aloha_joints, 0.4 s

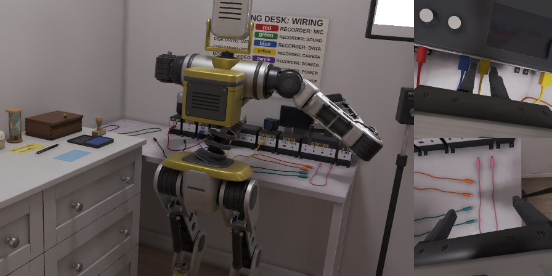R joints -9 58 6 132 52 -81 23, 385 -321 882, 46 8 -88, 17 -99 0, 110. L joints 84 23 -113 77 65 -52 68, 582 120 797, 42 0 -91, -2 -100 -1, 26. Torso joints 391. Base. Camera -1416 -510 1346, 90 35 -26, 38 -92 8
[1.473, 0.404, -1.968, 1.349, 1.126, -0.916, 1.181, 0.23, -0.151, 1.015, 0.104, 2.299, 0.912, -1.422, 0.395, 1.00, 0.391, 0.000, 0.000, 0.000]

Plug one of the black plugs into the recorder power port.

[1.594, 0.557, -1.982, 1.653, 1.084, -1.054, 1.400, 0.19, -0.151, 1.015, 0.103, 2.299, 0.911, -1.423, 0.395, 1.00, 0.392, 0.000, 0.000, 0.000]
